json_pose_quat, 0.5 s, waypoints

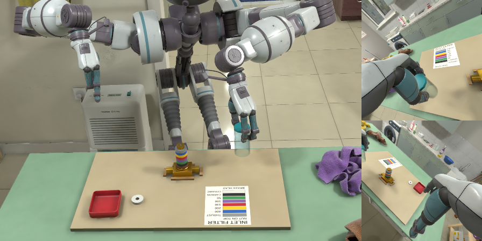R 603 -438 291, 0 0 -100, 100 0 0, 83, tips 21 -14 152, 22 126 154, 8 54 93. L 806 23 142, 0 1 -100, -98 -21 0, 45, tips 22 -23 153, 34 -89 155, 9 -89 155. Camera 2145 -396 1103, -83 13 -54, 20 98 -8
{"right": {"position": [0.603, -0.438, 0.291], "rotation": [0.001, -0.707, -0.707, -0.001], "gripper": 0.083, "thumb": [0.021, -0.014, 0.152], "index": [0.022, 0.126, 0.154], "middle": [0.008, 0.054, 0.093]}, "left": {"position": [0.806, 0.023, 0.142], "rotation": [0.002, -0.779, 0.627, 0.003], "gripper": 0.045, "thumb": [0.022, -0.023, 0.153], "index": [0.034, -0.089, 0.155], "middle": [0.009, -0.089, 0.155]}}

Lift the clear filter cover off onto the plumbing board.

{"right": {"position": [0.603, -0.437, 0.292], "rotation": [0.000, -0.707, -0.707, 0.000], "index": [0.022, 0.130, 0.153], "middle": [0.008, 0.055, 0.093]}, "left": {"position": [0.806, 0.024, 0.105], "rotation": [0.000, -0.651, 0.759, 0.003], "gripper": 0.031, "thumb": [0.022, -0.032, 0.152], "index": [0.033, -0.084, 0.154], "middle": [0.009, -0.085, 0.154]}}
